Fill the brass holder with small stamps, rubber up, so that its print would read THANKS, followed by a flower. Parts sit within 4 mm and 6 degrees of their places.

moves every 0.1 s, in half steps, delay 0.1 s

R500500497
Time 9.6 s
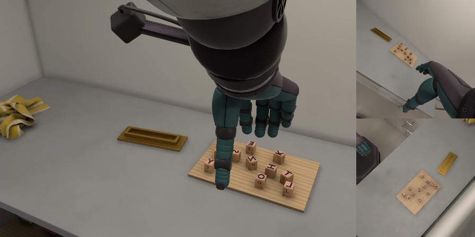C530 R516567344500600500543500590096t515488623i521606624m504606625r487607622l472604602e474472248

B503503500
B512509500
B524518500
B535527500
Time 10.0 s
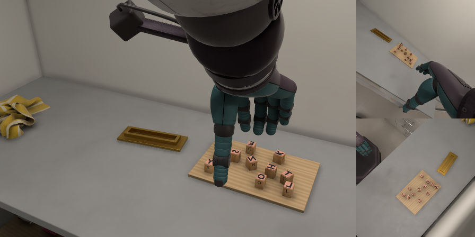C530 R516567348500600500543500590096t515488623i521606624m504606625r487607622l472604602e473472253

R499502508 B543534500
B548538500
B549538500
B547537500
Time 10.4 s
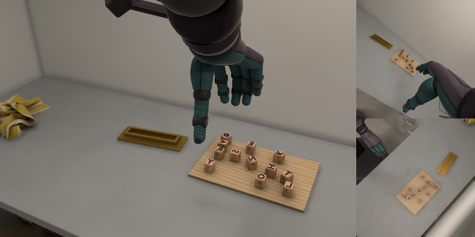C530 R510567373500600500543500590096t515488623i521606624m504606625r487607622l472604602e468472277

B542533500
B535527500
B524519500
B512509500
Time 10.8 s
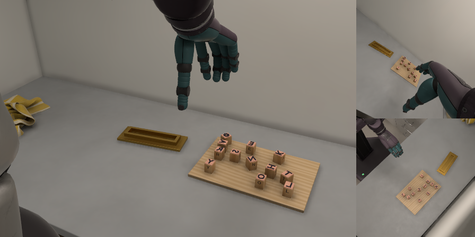C530 R506567392500600499543501590096t515488623i521606624m504606625r487607622l472604602e464472295

hold
hold
hold
hold
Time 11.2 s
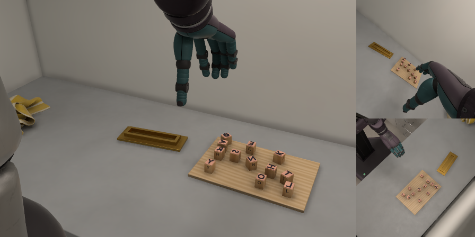C530 R506567392500600500543500590096t515488623i521606624m504606625r487607622l472604602e464472296

hold
hold
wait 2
Rm500497500
Ri498500500m500480498r500487501l500497502
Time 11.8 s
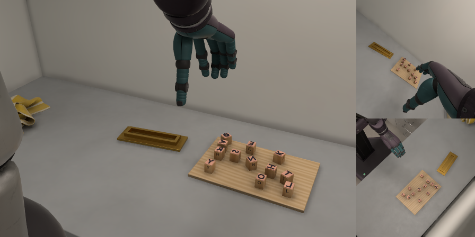C530 R506567392500600500543500590096t515488623i521606624m504606625r487607622l472604602e464472296

Ri496500500m501453483r500460494l502476507
Ri495500500m502443459r502439468l506444494
Ri496500500m502459454r503448450l507438465
Rm501483466r502474452l505460454
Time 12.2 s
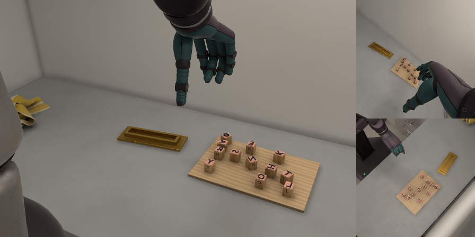C530 R506567392500600500543500590076t515488623i517605624m505552599r488554605l475563606e464472296

Rm501497485r501494473l502489463
Rl500500487
Rt500502501i500496501r500500497l500501494
R514506505500502500500t500512501i500483501
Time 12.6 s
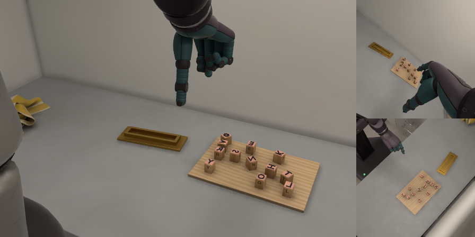C530 R506567392500600500543500590072t515488623i515605624m506544575r490540567l478538562e464472296

R531514514500508500500
R558532529500514500500t500513501i500487500
R581552543500520500500i500487500
R602572553500524500500t500505498i500486500
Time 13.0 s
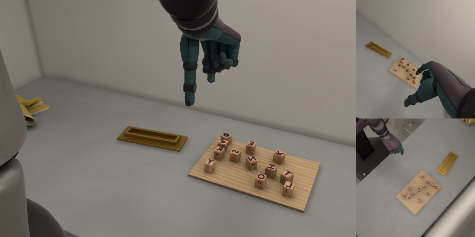C530 R510569394500600499546500589051t515501626i515588625m506544575r490540566l478539560e466472301

R614588559500526500500t500509499i500487500
R614602559502528499500t500511500i500490500
R612610557502528499500t500512500i500496500
R608618555502528499500t500512500i500497500
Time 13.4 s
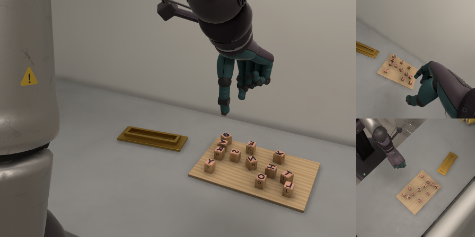C530 R529584405499600499560501580032t515511624i516572625m506544575r490540566l478539560e478479326

R604620553502526499500t500510500
R600626551502524499500t500502499i500494499
R593630549503522498500t500499500i499500500
R584628544502520499500t500504499i500496499
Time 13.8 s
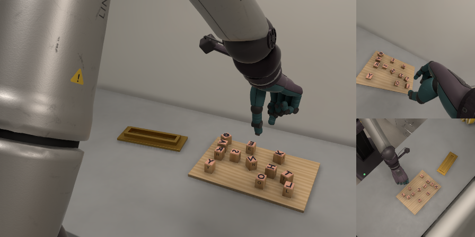C530 R546604415499600499571501571020t515521624i516568625m506544574r490540566l478539560e489493347

R572620538500518497500t501517497i502487497m500500497r500500497l501501498
R558598529500516497500t500501500i500501500m499500500r501500500l501500500
R543576523t500506499i500495499m500500499r500500499l501500499
R527550515503508498500t499493502i498509502m500500502r500500502l500500501
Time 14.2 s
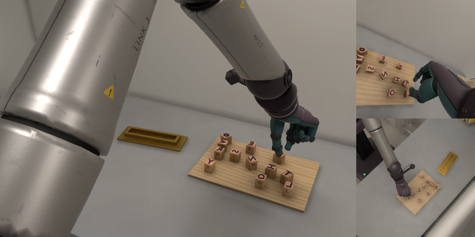C530 R557623421499600499577501563010t516528623i516563624m506544573r490540565l479539559e494509360

R516532508t500497501i499505501m500500501l500500501
Rr500500501
R503506500
R502500499500500500500
